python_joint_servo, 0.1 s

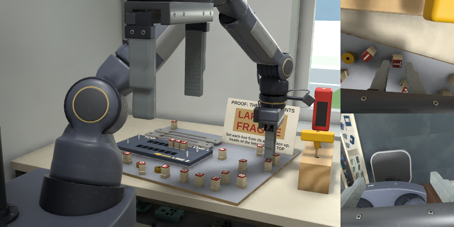R joints -24 11 13 90 -18 92 38, 364 -98 337, 0 0 -100, 0 -100 0, 110. L joints 20 32 -46 88 15 52 -63, 328 584 62, 0 0 -100, 5 -100 0, 27. Torso joints 529. Base. Camera 553 -505 427, -41 88 -24, 90 43 1
right.servo_j([-0.418, 0.186, 0.222, 1.571, -0.319, 1.604, 0.665])
right.gripper.move(0.110)
left.servo_j([0.357, 0.551, -0.803, 1.535, 0.267, 0.902, -1.107])
left.gripper.move(0.027)
torso.move(0.529)
base.move(0.000, 0.000, 0.000)

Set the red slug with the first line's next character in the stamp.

left.servo_j([0.385, 0.586, -0.782, 1.541, 0.291, 0.867, -1.107])
